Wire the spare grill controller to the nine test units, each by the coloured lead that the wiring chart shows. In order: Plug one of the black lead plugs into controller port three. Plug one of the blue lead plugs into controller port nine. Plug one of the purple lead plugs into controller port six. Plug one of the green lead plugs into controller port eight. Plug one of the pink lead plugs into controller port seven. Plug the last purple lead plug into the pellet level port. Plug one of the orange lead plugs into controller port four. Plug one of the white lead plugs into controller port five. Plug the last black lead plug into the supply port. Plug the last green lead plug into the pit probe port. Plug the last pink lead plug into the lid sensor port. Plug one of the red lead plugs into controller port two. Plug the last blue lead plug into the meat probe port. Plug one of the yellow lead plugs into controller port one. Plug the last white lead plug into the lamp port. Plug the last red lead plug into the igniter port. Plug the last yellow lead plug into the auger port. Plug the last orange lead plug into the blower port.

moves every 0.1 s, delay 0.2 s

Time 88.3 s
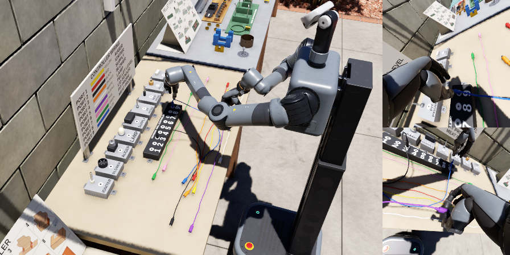C541 R554808630509598481419518556000t516534607i525556610m506545564r486543556e633779687 L487804661502600505524504403026t517475624i525432625m506432625r487460565e537755559

R484488497485492506500 L507469487498499505500
R483488497485492507500 L509472483497499506500
R483489497485492507500 L510472483497499508500
R483489497484492507500 L510472482497499508500
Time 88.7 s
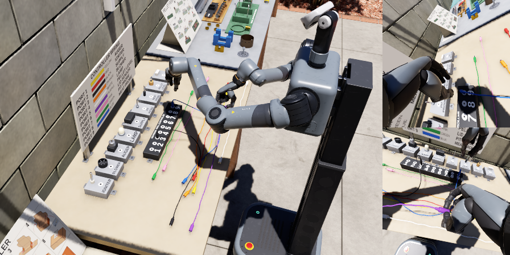C541 R547802628505592460412522541000t516534607i525556610m506545564r486543556e640782684 L490790657495600503524504403026t517474624i525432624m506432625r487460566e534754552

R483489496484492506500 L510472482497499507500
R483489496485492506500 L510472482497500507500
R483489497485493506500 L510474481497500508500
R483490497484493506500 L511476480496499509500
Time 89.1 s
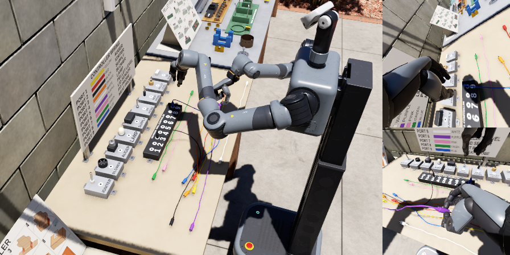C541 R540797626504580440406522524000t516534607i525556610m506545564r486543556e641782684 L494778649483599498525503403026t517474624i525432624m506432625r487460566e531753543

R482491496484492507500 L512481477496498510500
R482492496485492507500 L513485476496499511500
R481493495485493506500 L514488474496499511500
R481494495485493506500 L515489474496498511500
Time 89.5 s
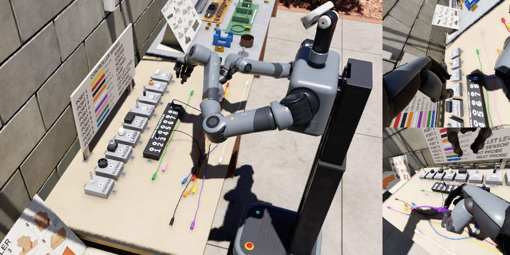C541 R532792623505564423402518508000t516534607i525556610m506545564r486543556e639783683 L498768639469595493527502404026t517474624i525432624m506432625r487460566e530751535

R481495495484492506500 L514490474495498511500
R481495495484492506500 L514490474495499511500e499492481
R480494495485492506500 L514490475495499511500
R480495495485492506500 L513490476496499510500
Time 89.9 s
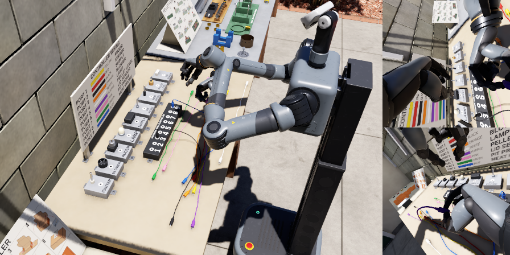C541 R524789620511545411401509493000t516534607i525556610m506545564r486543556e632785680 L504763628453587487529501404026t517474624i525432624m506432625r487460566e530750527

R480495495485492506500 L509493482497499507500
R480495494485493506500 L505496489498499504500
R480495494484493506500 L503498495498499502500
R481495494484492506500 L501499499499500501500
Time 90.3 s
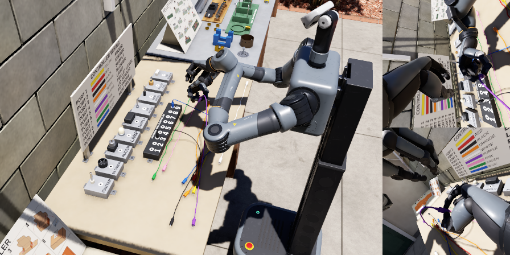C541 R515786618519525405402498480000t516534607i525556610m506545564r486543556e621788674 L508759618442580482530500405026t517474624i525432624m506432625r487460566e530747520

R481494494486492506500
R482495494487493506500
R487496495490495504500
R492498497493497502500
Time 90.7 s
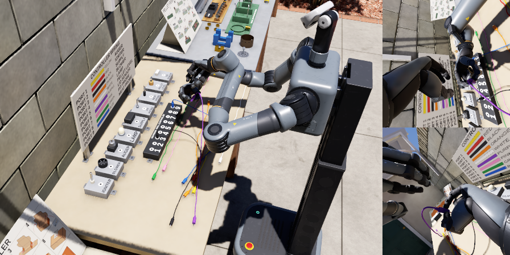C541 R507782615529505404406484471000t516534607i525556610m506545564r486543556e607788665 L509758618441579481530499405026t517474624i525432624m506432625r487460566e530747519

R497499499497499501500 L501500500
hold
hold
R500500500
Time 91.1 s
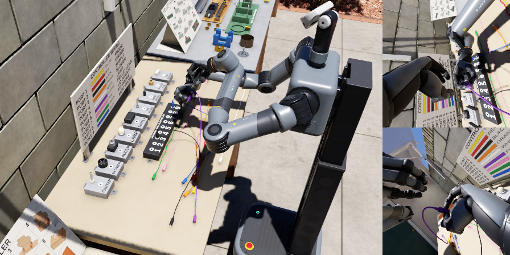C541 R504781613533497406408478469000t516534607i525556610m506545564r486543556e600786661 L509758618441579481530499405026t517474624i525432624m506432625r487460566e530747519

L499501500
L499506500500499499500
L498512499500499497500
L497520499501499495500
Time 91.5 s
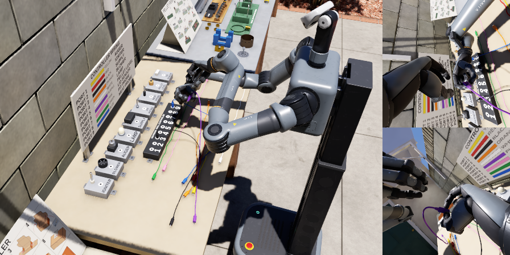C541 R504781613533498405408478469000t516534607i525556610m506545564r486543556e600786661 L509759618442579481530499405026t517474624i525432624m506432625r487460566e530747519

L496525498501499494500
L497525498501499495500
L499522499501499496500
L501517500
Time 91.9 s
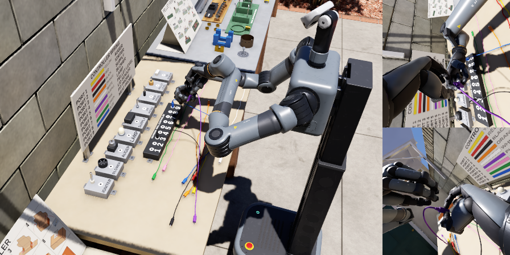C541 R504781613533498405408478469000t516534607i525556610m506545564r486543556e600786661 L507768617448583481532498405026t517474624i525432624m506432625r487460566e532751517

L502513501
L502508501
L502506500
hold
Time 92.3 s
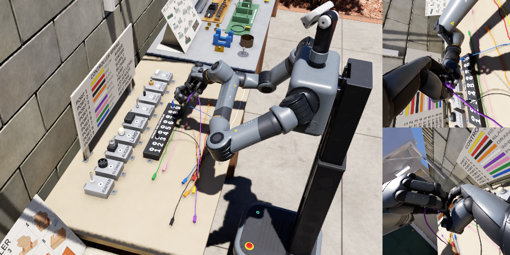C541 R504781613533498405408478469000t516534607i525556610m506545564r486543556e600786661 L508775617450585481532498405026t517474624i525432624m506432625r487460566e533754516

L501501500
hold
hold
hold
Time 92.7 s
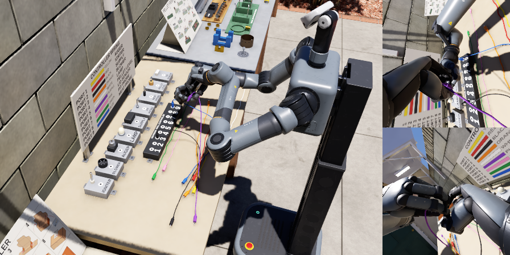C541 R504781613533498405408478469000t516534607i525556610m506545564r486543556e600786661 L508776617450585481532498405026t517474624i525432624m506432625r487460566e534755516

Lt500498500i500502500m500503500
Lt500495500i500504500m500505500
Li500504500m500505500
Lt500496500i500504500m500505500
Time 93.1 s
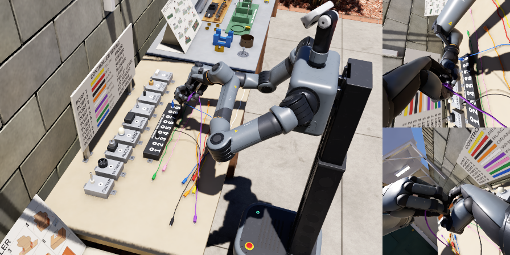C541 R504781613533498405408478469000t516534607i525556610m506545564r486543556e600786661 L508776617450585481532498405023t517473624i525433624m506433625r487460566e534755516

Lt500496500i500504500m500505500
L499500499t500496500i500504500m500505500
Lt500496500i500504500m500505500
L500500500t500501500i500505500m500501500
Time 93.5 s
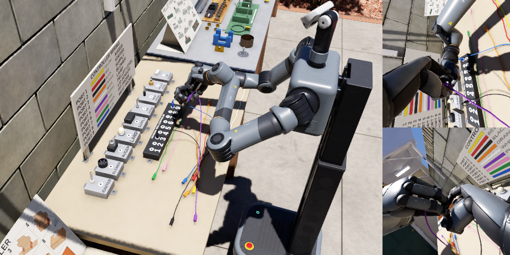C541 R504781613533498405408478469000t516534607i525556610m506545564r486543556e600786661 L508776617450585481532498405012t517468624i525438625m506440625r487460566e534755516

Lt501495499i500502500m500503499
Lt501491498i500504499m500505498r500500498
hold
Lt501491497i500504498m500505498r500500497
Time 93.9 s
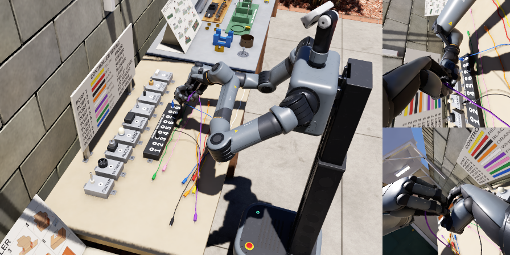C541 R504781613533498405408478469000t516534607i525556610m506545564r486543556e600786661 L508776617450585481532498405009t517467624i525441625m506442625r487460566e534755516

Lt501491497i500505498m500506498r500500497
Lt501490497
Lt501489497i500505498m500506497r500499498
Lt501488497m500507497r500499498
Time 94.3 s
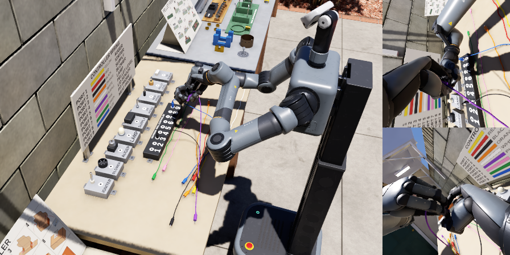C541 R504781613533498406408478469000t516535607i525556610m506545564r486543556e600786661 L508776617450585481532498405006t517465623i525442624m506443625r487460563e534755516

Lt501487496i500506498r500499498
Lt501487495i499507498m500508496r500499498
Lt501486495r500499498
Lt501485495i499508498m500509496
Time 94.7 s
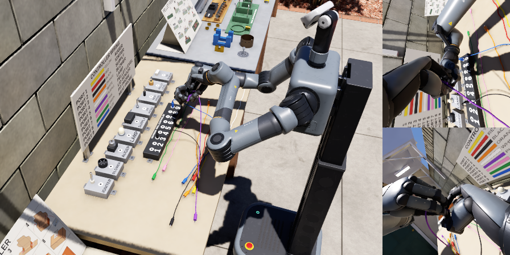C541 R504781613533498406408478469000t516535607i525556610m506545564r486543556e600786661 L508776617450585481532498405005t517464623i525442624m506443625r487459560e534755516

Lt502484494i499508497r500500498
Lt502483494i499509497m500510495
Lr500499499
Lr500499499
Lt502483494
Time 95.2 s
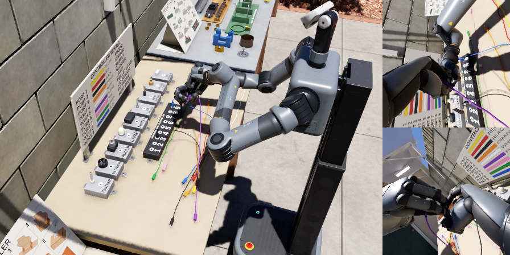C541 R504781613533498406408478469000t516535607i525556610m506545564r486543556e600786661 L508776617450585481532498405004t517463623i524442625m506443625r487458557e534755516

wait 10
Rt502506497i499492495
Rt501501499i500498499
Rt500499500i500501500
Rt500499500i500502500
Rt500498500i500502500
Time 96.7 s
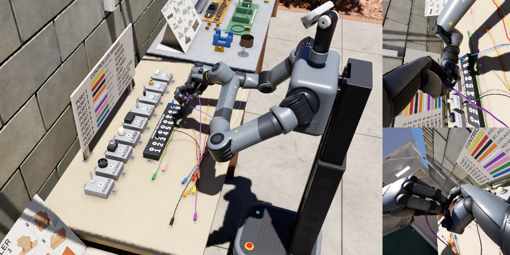C541 R504781613533498406408478469000t515534607i525556610m506545564r486543556e600786661 L508776617450585481532498405003t517463623i524442625m506443625r486457557e534755516

Rt500497500i500502500
Rt501492500i501508499m500499503r500499502
Rt502492501i501509499m500499506r500498506
Rt503492501i501508498m500499507r500497507
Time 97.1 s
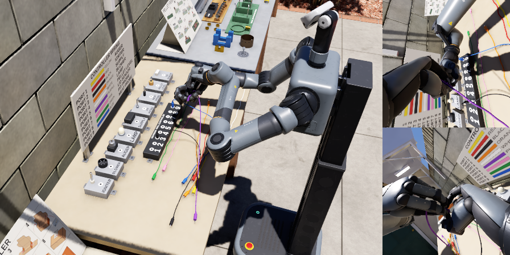C541 R504781613533498405408478469003t515532607i525559610m506545564r486543556e600786661 L508776617450585481532498405003t517462623i524442625m506443625r486457557e534755516

Ri500501499m500500506r500499506
Ri500498500m500500505r500500504
Rt501501500r500500503
R499501500t500503500m500500502 L501498500
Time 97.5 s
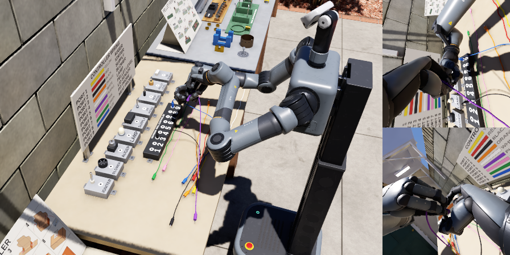C541 R504781613533498405408478469016t517523608i526567608m506544571r487540563e600786661 L508776617450585481532498405003t517462623i524443625m506444625r486457557e534755516

R497504501 L502496500
R495506504 L503495501
R492506513t499502500 L503495501
R491505521t499503500 L503496501
